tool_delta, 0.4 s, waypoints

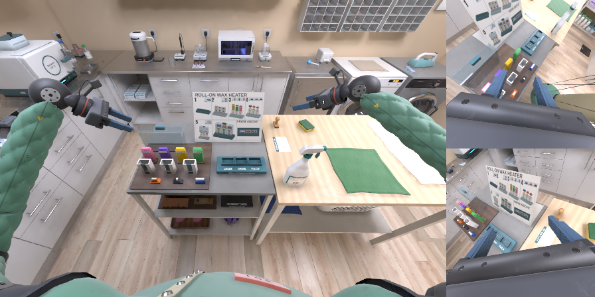R 346 410 638, -58 60 55, 72 6 69, 110. L -352 402 487, 65 72 25, 41 -5 -91, 56. Base. Camera 1673, 0 74 67, 100 0 0

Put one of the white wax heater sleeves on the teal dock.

R500500499 L497518649486472528499 B500500500
